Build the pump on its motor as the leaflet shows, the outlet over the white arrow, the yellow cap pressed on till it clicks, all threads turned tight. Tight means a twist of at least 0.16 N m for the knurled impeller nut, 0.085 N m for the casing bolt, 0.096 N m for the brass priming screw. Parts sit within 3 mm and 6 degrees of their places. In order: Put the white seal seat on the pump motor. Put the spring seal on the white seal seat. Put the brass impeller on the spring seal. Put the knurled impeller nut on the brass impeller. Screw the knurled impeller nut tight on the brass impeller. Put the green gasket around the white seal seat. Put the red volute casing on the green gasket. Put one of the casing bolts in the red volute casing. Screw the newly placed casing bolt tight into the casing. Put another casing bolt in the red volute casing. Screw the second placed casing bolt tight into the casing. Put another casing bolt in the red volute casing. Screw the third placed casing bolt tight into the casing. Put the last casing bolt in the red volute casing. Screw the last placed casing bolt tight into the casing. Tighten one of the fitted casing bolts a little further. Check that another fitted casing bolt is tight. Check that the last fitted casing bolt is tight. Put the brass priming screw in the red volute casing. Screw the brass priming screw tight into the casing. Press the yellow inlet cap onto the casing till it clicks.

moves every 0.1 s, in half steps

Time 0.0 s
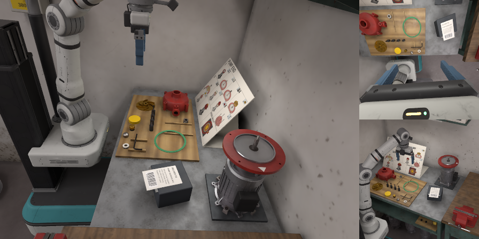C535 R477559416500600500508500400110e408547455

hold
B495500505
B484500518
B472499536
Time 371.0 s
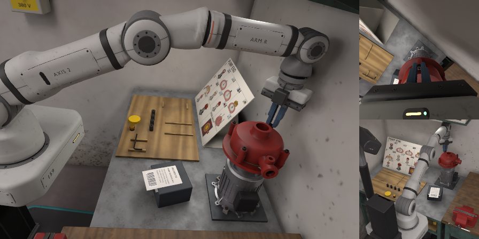C535 R580587382500600500562501422009e488532374

R500498498500570500505
hold
hold
R498500500500500500500
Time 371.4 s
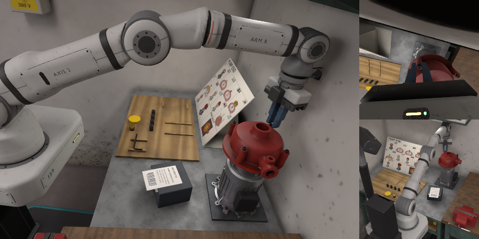C535 R580587382500600500535500406014e488532374

hold
R500500500
hold
hold
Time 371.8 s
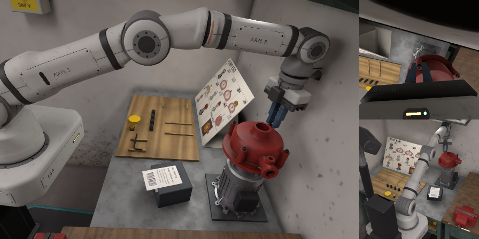C535 R580587382500600500535500406014e488532374

R500480500500500492500
R498462502501502482500
R479458512502512476500
R461468523503522472500
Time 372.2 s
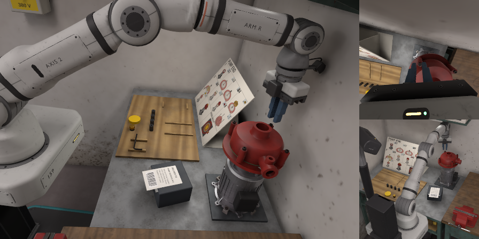C535 R578581383511599501531498405014e480519374

R441480534504530476500
R423490541508540489500
R416500525511550498500
R416504494512554502500
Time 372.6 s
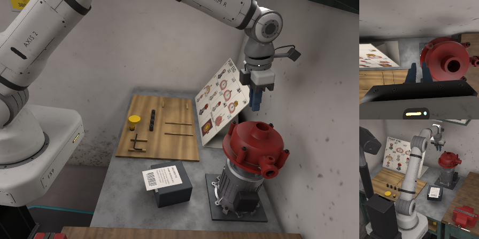C535 R563579390522598500502500400014e462499376

R423508465510550510500
R440516450508544520500
R465522459503530527500
R486518479500512531500
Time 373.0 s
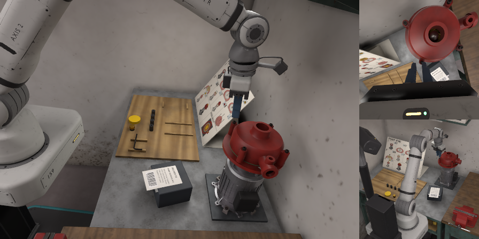C535 R550582382510599500470504405014e457495373

R497510493500502524500
R500506498
hold
hold
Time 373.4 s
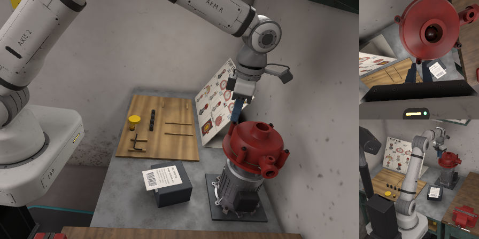C535 R549583381499600500469500405014e462499372

hold
R500508500
R500512502
R502514502
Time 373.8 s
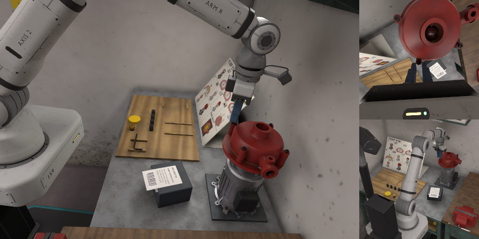C535 R549585381499600500469500405014e462499373

R502514500
R500508500
hold
hold
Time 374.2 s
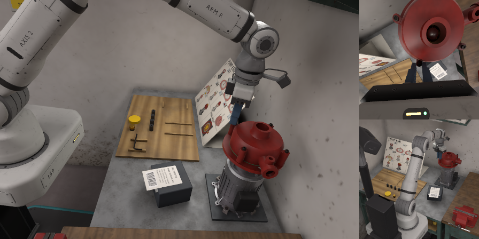C535 R550587381499600500469500405014e463499373

R500500500500500500486
hold
hold
hold
hold
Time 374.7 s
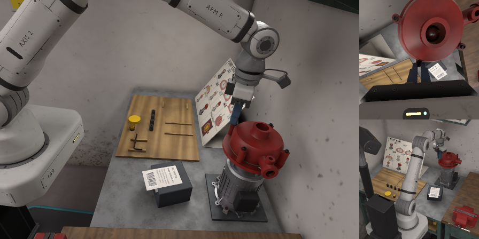C535 R550587381499600500469500405008e463499373

hold
R499500504500526500500
R501500504500574500500
R501500504500608500500
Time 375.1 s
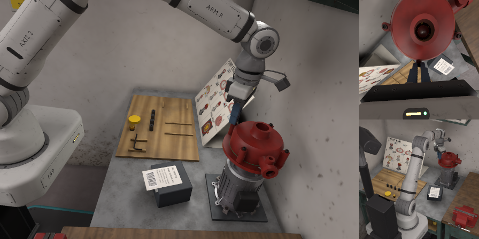C535 R550587381499600500438500422007e463500373

R503500505500618500500
R503500505500592500510
R501498504500546500506
hold
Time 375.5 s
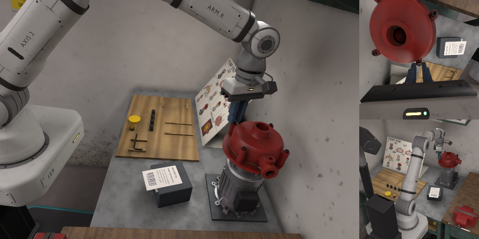C535 R550587382499600500406499465013e463500373

R500500500
R498500498500472498500
R498500498500426498500
R496498497500394500500
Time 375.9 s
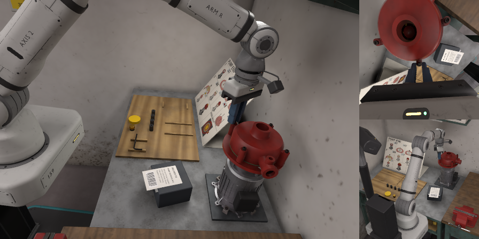C535 R550587382500600500425500434013e463500373

R496500497500382500500
R498500498500408500486
R498498498500456500500
hold
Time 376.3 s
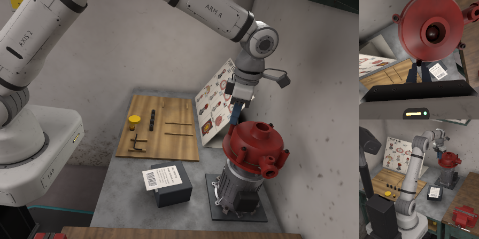C535 R549587381500600500469500405009e463499373

hold
hold
R500500502500500500500
R502500502500526500500
R501500504500574500500
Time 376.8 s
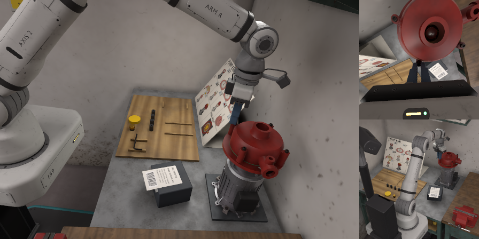C535 R549587381500600500462500407008e463499373

R503500505500608500500
R503500505500618500500
R503500505500594500510
R502500502500548500505
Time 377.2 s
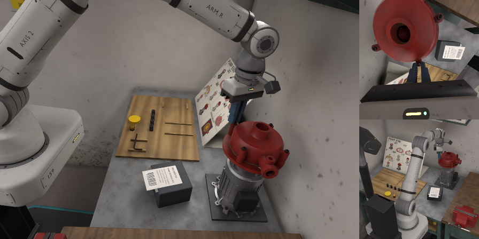C535 R550587382499600500409499459009e463500373

R502500502
R500500500
R498498498502474500500
R498500498502426500500
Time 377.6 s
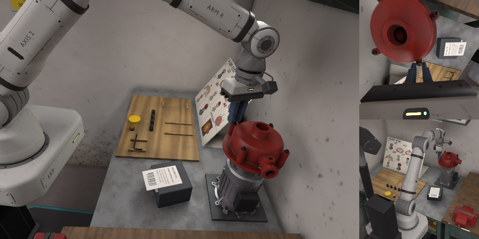C535 R550587382499600500409499457014e463500373

R496500497500394500500
R496500497500384500500
R498498498500408500486
R498498498500454500500
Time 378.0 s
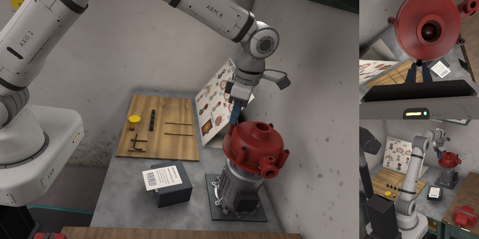C535 R550587381499600500464500407014e463500373

hold
R500500502
R499500504500528500500
R501500504500574500500
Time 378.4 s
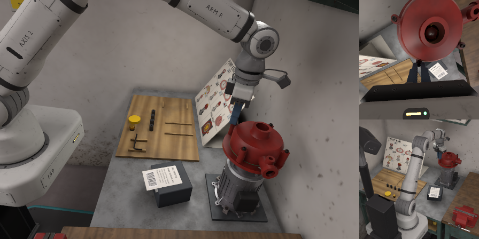C535 R549587381499600500462500408008e463499373

R503500505500608500500
R503500505500620500500
R503500505500594498510
R501500504500548498505
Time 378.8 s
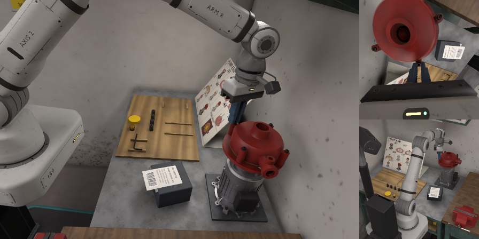C535 R550587382499600500409499459009e463500373

R502500502
hold
hold
hold
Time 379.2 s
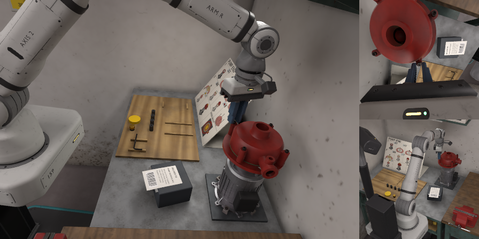C535 R550587382500600500406500465013e463500373

hold
hold
R498498500500450500500
R496498497500400500500
R497498495500382500500
